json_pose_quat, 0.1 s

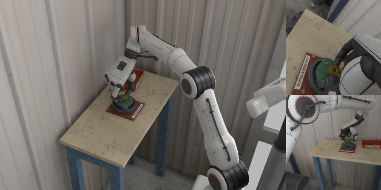R 600 -228 800, -1 -1 -100, 25 97 -1, 10, tips 24 44 154, 25 89 155, 9 62 95, -14 58 85, -30 58 76. Camera 17 874 1880, 31 -70 -65, -91 -42 2
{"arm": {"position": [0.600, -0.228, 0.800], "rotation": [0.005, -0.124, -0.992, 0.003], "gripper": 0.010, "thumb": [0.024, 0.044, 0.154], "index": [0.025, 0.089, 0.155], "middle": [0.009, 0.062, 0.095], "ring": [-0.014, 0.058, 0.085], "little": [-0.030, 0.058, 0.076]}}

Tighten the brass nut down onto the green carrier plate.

{"arm": {"rotation": [0.000, -0.307, -0.952, 0.003], "gripper": 0.000, "thumb": [0.026, 0.065, 0.145], "index": [0.028, 0.070, 0.146], "middle": [0.009, 0.062, 0.091], "ring": [-0.015, 0.059, 0.081], "little": [-0.030, 0.059, 0.073]}}
